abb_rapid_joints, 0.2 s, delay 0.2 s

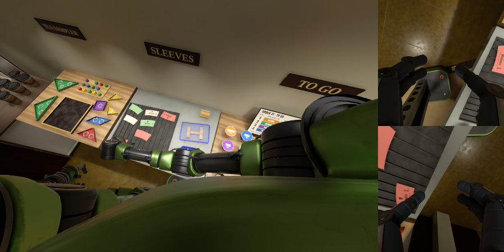R joints -66 30 62 -30 -72 -111, 361 328 160, -8 10 -99, -100 -7 7, 51, tips 0 -34 145, 12 34 147, -12 33 147. L joints 71 -11 129 37 -101 101, 242 521 239, 1 21 -98, 96 -27 -5, 44, tips 0 31 146, 12 -30 147, -12 -30 147. Torso joints 831. Base. Camera 91 -10 954, 40 -10 -91, -23 -97 0
T_ROB_R: MoveAbsJ [-66.4,30.3,62.5,-30.4,-72.0,-110.9], vmax, fine, tool0;
T_ROB_R: g_MoveTo 50.6;
T_ROB_R: Set_thumb [0.0,-34.4,145.3];
T_ROB_R: Set_index [11.5,33.6,147.0];
T_ROB_R: Set_middle [-11.5,33.1,146.7];
T_ROB_L: MoveAbsJ [71.3,-11.3,128.8,37.2,-101.1,101.1], vmax, fine, tool0;
T_ROB_L: g_MoveTo 43.7;
T_ROB_L: Set_thumb [0.0,30.9,145.6];
T_ROB_L: Set_index [11.5,-29.8,146.8];
T_ROB_L: Set_middle [-11.5,-30.0,146.7];
Set_torso [831.2];
Set_base [0.0,0.0,0.0];

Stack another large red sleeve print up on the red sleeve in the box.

T_ROB_R: MoveAbsJ [-68.0,33.7,57.1,-33.0,-67.3,-121.3], vmax, fine, tool0;
T_ROB_R: g_MoveTo 51.1;
T_ROB_R: Set_thumb [0.0,-34.5,145.3];
T_ROB_R: Set_index [11.5,33.8,146.9];
T_ROB_R: Set_middle [-11.5,33.9,146.6];
T_ROB_L: MoveAbsJ [71.2,-11.3,128.9,37.2,-101.1,101.2], vmax, fine, tool0;
T_ROB_L: g_MoveTo 43.9;
T_ROB_L: Set_thumb [0.0,31.2,145.9];
T_ROB_L: Set_index [11.5,-30.0,146.8];
T_ROB_L: Set_middle [-11.5,-29.6,146.8];
Set_base [0.1,0.1,0.0];
